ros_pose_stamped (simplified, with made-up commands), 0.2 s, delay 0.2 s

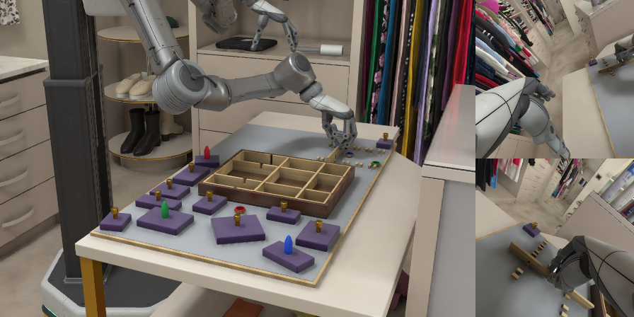R 636 -229 42, 8 -3 -100, 95 -31 9, 0, tips 18 45 133, 24 61 134, 5 59 132, -11 43 71. L 476 106 242, 0 0 -100, -100 0 0, 104, tips 9 10 133, 25 -112 135, 6 -113 135, -11 -113 131. Base. Camera 367 -1716 563, 0 94 -35, 100 0 0
right_pose: {position: {x: 0.6362, y: -0.2286, z: 0.0421}, orientation: {x: 0.808, y: 0.588, z: 0.026, w: 0.035}}
right_gripper: {position: 0.0000}
right_thumb: {thumb_x: 0.0177, thumb_y: 0.0448, thumb_z: 0.1328}
right_index: {index_x: 0.0238, index_y: 0.0609, index_z: 0.1338}
right_middle: {middle_x: 0.0052, middle_y: 0.0591, middle_z: 0.1320}
right_ring: {ring_x: -0.0107, ring_y: 0.0434, ring_z: 0.0714}
left_pose: {position: {x: 0.4756, y: 0.1058, z: 0.2418}, orientation: {x: 0.707, y: -0.707, z: -0.001, w: 0.001}}
left_gripper: {position: 0.1037}
left_thumb: {thumb_x: 0.0088, thumb_y: 0.0099, thumb_z: 0.1331}
left_index: {index_x: 0.0249, index_y: -0.1124, index_z: 0.1349}
left_middle: {middle_x: 0.0065, middle_y: -0.1126, middle_z: 0.1353}
left_ring: {ring_x: -0.0113, ring_y: -0.1132, ring_z: 0.1313}
base: {forward: 0.0000, left: 0.0000, turn_left: 0.000}

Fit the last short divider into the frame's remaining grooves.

right_pose: {position: {x: 0.6122, y: -0.2494, z: 0.0914}, orientation: {x: 0.726, y: 0.687, z: 0.026, w: 0.021}}
right_thumb: {thumb_x: 0.0225, thumb_y: 0.0693, thumb_z: 0.1213}
right_index: {index_x: 0.0223, index_y: 0.0478, index_z: 0.1284}
right_middle: {middle_x: 0.0055, middle_y: 0.0472, middle_z: 0.1252}
right_ring: {ring_x: -0.0107, ring_y: 0.0434, ring_z: 0.0715}
left_pose: {position: {x: 0.4756, y: 0.1062, z: 0.2417}, orientation: {x: 0.707, y: -0.707, z: -0.001, w: 0.000}}
base: {forward: -0.0001, left: 0.0001, turn_left: 0.000}
